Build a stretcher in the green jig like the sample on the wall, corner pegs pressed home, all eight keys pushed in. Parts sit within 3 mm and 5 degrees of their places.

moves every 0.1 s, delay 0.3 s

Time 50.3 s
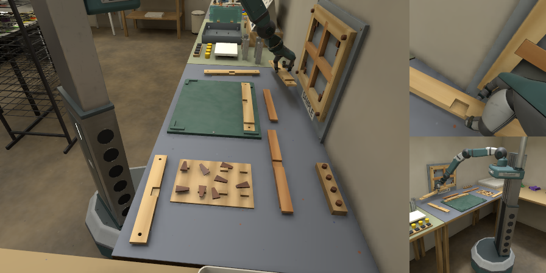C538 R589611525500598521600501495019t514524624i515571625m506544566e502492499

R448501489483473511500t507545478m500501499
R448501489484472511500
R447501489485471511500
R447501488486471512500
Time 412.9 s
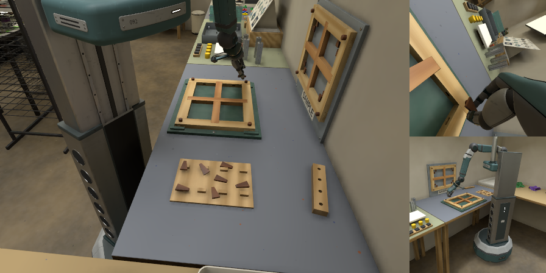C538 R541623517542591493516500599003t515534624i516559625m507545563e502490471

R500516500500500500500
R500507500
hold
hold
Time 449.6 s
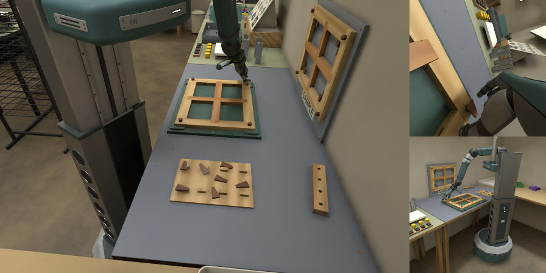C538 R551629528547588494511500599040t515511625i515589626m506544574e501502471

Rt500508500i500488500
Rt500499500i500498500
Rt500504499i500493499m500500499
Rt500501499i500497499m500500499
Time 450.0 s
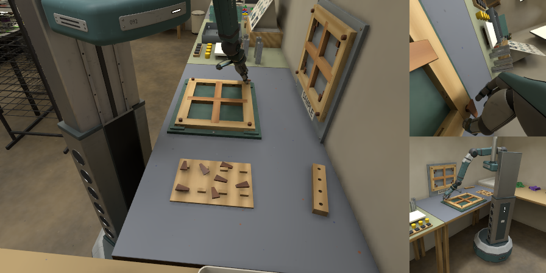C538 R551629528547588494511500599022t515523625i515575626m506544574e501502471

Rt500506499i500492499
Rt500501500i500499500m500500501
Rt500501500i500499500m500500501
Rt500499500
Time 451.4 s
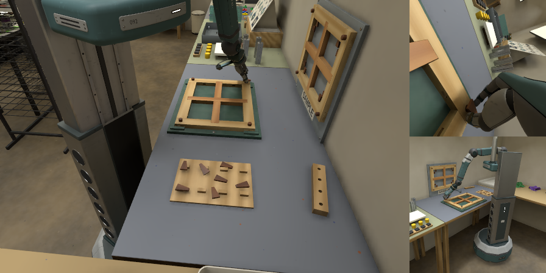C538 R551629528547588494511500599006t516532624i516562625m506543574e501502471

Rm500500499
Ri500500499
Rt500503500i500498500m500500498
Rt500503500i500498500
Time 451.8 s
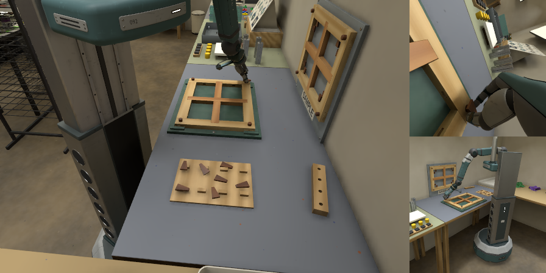C538 R551629528547588495511500599006t515531624i515561626m506544574e501502471

hold
hold
hold
R500495500
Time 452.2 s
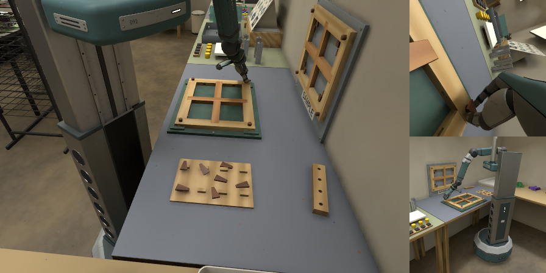C538 R551629528547588495511500599005t515532625i515561626m506544572e501502471

R499491499
R496491495
R491494490
R481502479500500500500
R473509470
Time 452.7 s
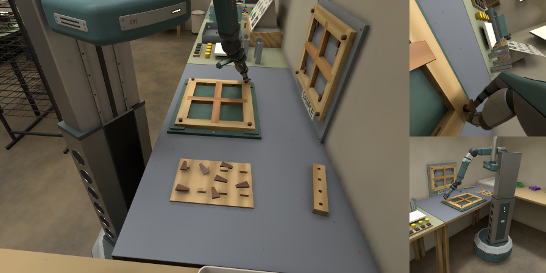C538 R550627528547588495511500599005t515532625i515561626m506544572e502498471

R475515471
R482517480500500500500
R491515490
R497510496
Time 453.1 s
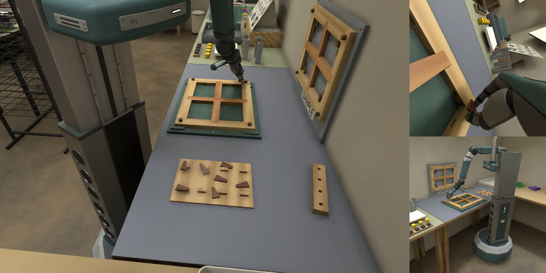C538 R541628518547588495511500599005t515532625i515561626m506544572e501496472

R500505499
hold
hold
R500500500
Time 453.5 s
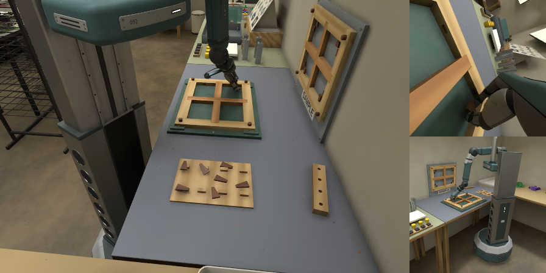C538 R538634515547588495511500599005t515532625i515561626m506544572e501500472

hold
R500501500
R501501500499500500500
hold
R501500500
R501500500
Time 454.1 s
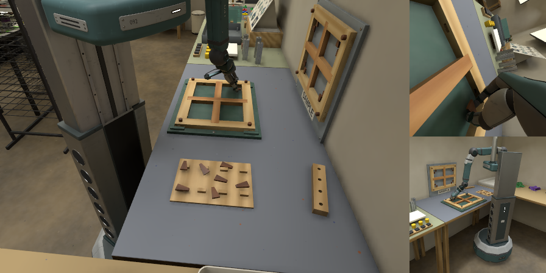C538 R538634515547588495511500599005t515532625i515561626m506544572e501500472

hold
hold
hold
R500500499
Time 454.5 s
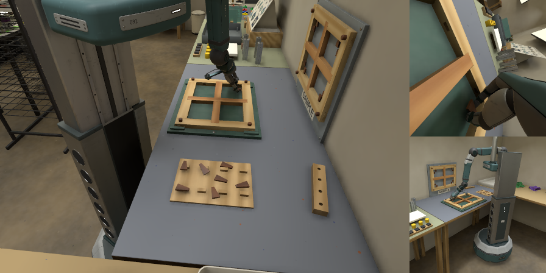C538 R538634515547588495511500599005t515532625i515561626m506544572e501500472

hold
R501500500
R501500500
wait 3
R501500500
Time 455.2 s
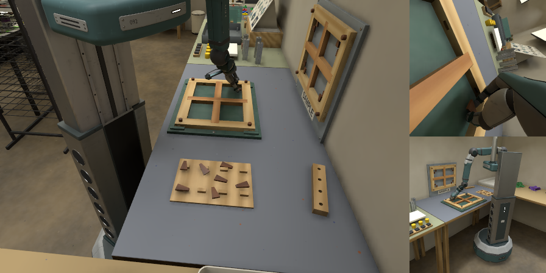C538 R539634515547588494511501599005t515532625i515561626m506544572e501500471

hold
R501500499
Ri501497499
hold
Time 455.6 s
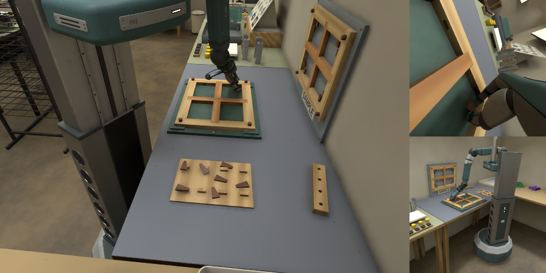C538 R539634515547588494511501599004t515532625i515560626m506544572e501501471

Ri500498499
Rt500502500
R500499500i500499500
R500499501
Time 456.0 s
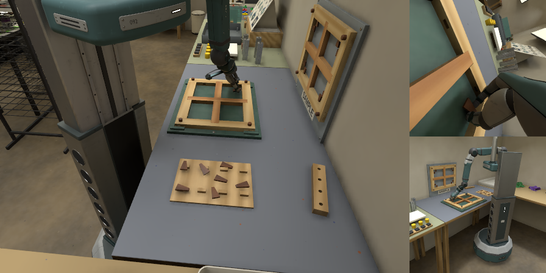C538 R539634514547588494511501599004t515532625i516559625m506544572e501501471

R500499501500502502500t500502499
R501499501501503504500
R501499501501504504500
R501499501501505505500
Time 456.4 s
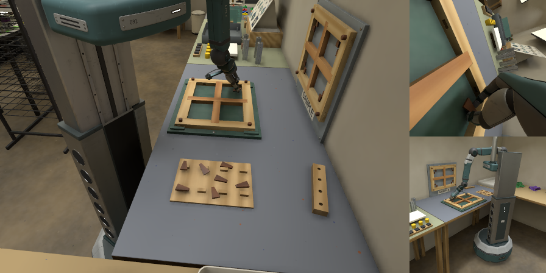C538 R539634515546589494512501599004t515533625i516559626m506544572e501500471

R501499501501505505500
R502499501501505504500
R502500501500504504500
hold
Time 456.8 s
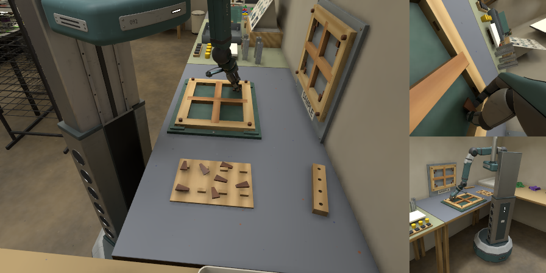C538 R539634515539592492519500598004t515533624i516559626m506544572e502500471

R501501500500501501500
hold
hold
hold
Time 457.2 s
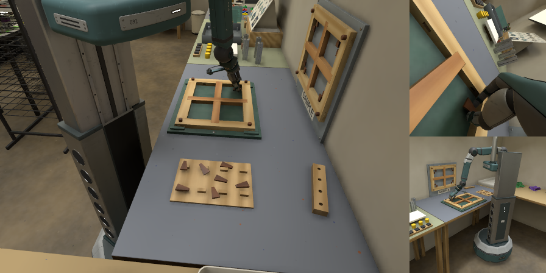C538 R540634515535593491523501597004t515533624i516559626m506544572e502500471

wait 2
R501500500
hold
R501500499
R501500499
hold
R501500500
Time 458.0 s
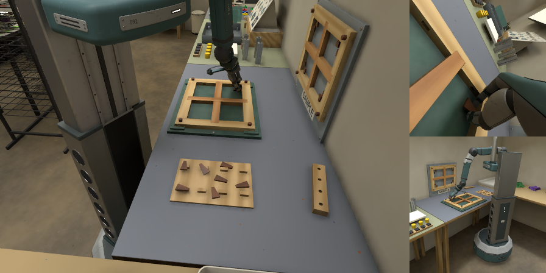C538 R540635515535593491523501597004t515533624i516559626m506544572e502500471

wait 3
R501500499500500499500
hold
R500500499500500500500
hold
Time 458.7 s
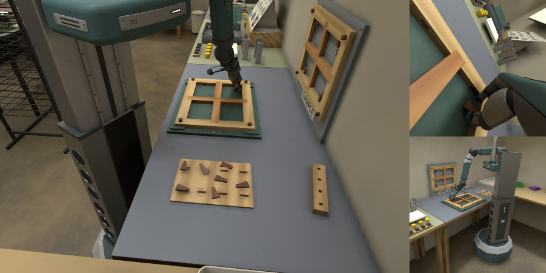C538 R541635515535593491523501597004t515533624i516559626m506544572e502500471

hold
R500500500t500501500i500499500
Rt501500500i500499500
Rt500498500i500502500
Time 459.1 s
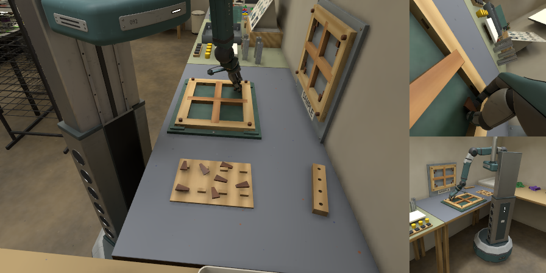C538 R541635515536593491523501597004t515533624i516560626m506544572e502500470

Rt500495500i500505500
Rt500494500i500508500m500500501
Rt500496500i499508500
hold
Ri499504499m500500501
R500494500i499500500
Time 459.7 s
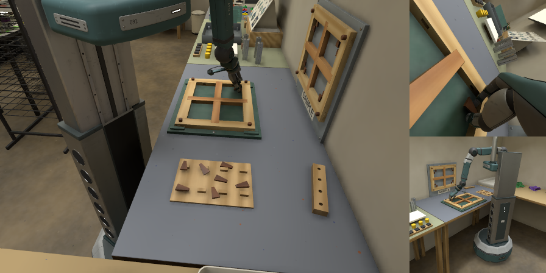C538 R541635515536593491523501597011t515528624i516564626m506544573e502500470

R500485500i500499500m500500501
R499482500496495499500i500498500
R498487501489488497500
R497494501484482496500
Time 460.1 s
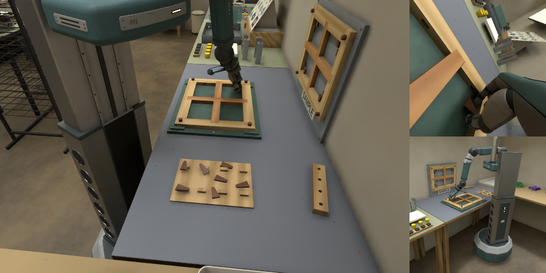C538 R541634515536593491523501597014t515527624i515568625m506544574e502499471

R497497502481478495500i500499500
R497498502480475496500
R497497502481474496500
R497498501482474497500
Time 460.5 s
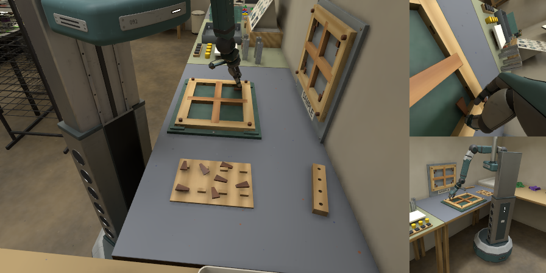C538 R540628515542589483504517598013t515527624i515567625m506543574e501492472

R496498500482474498500
R496498500483473499500
R497498500483473500500
R498498499484472501500
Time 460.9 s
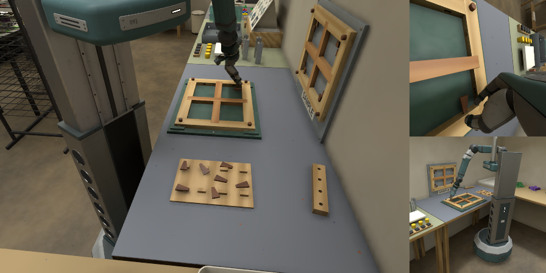C538 R539627516554581478469544584013t515527624i515566625m506543574e499492473

R498497499485472502500
R498497499486472503500
R498497499486472504500
R499497499488475505500
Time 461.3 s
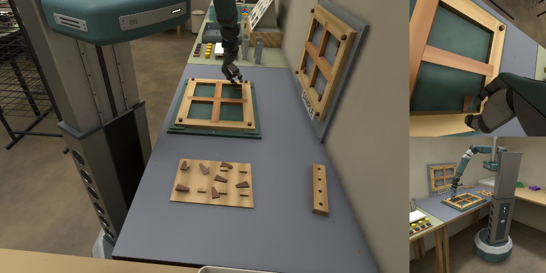C538 R539626516562577483440560553013t515527624i515566625m506543574e498493474

R499497499492481504500
R499499499495488503500
hold
hold
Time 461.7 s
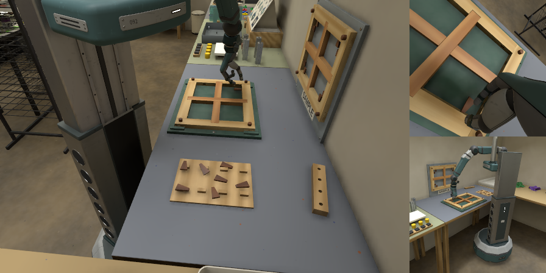C538 R538625516561579493422561515013t515527624i515566625m506543574e497496474

R501499500
hold
hold
R500507500t500494500i500506500
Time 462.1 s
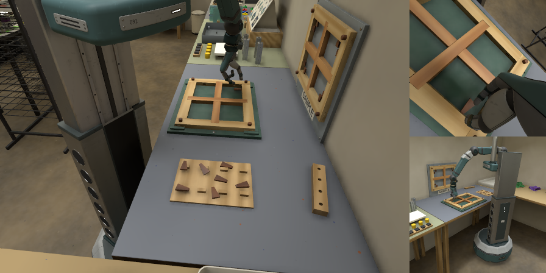C538 R537625516560580495420560507013t515527624i515566625m506543574e497497474

R500513500t500490500i500510500
R500514500
R500511500
R501507499
